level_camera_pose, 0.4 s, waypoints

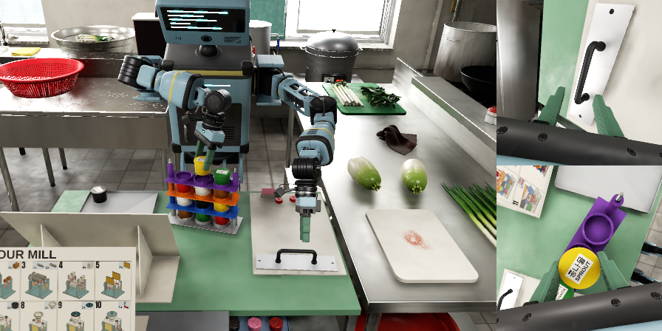R -132 649 1218, -25 96 -15, -52 -1 85, 55. L 192 792 1023, 0 85 -52, 1 52 85, 44. Base. Camera 1733, 1 47 88, 100 -3 0
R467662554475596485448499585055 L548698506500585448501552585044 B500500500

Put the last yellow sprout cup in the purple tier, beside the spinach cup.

R467663555475596486448499585048
